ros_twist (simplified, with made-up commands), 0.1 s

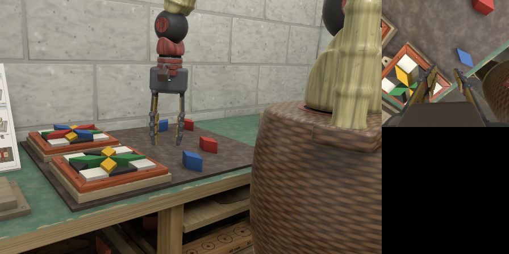R 452 105 961, 0 1 -100, -78 -62 -1, 47. Base. Camera -138 673 1186, 65 -73 -23, -74 -67 5

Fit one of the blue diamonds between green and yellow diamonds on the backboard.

twist: {linear: {x: -0.080, y: -0.160, z: -0.002}, angular: {x: 0.02, y: 0.00, z: 0.73}}
gripper: {position: 0.047}
cmd_vel: {linear: {x: 0.000, y: 0.000}, angular: {z: 0.00}}
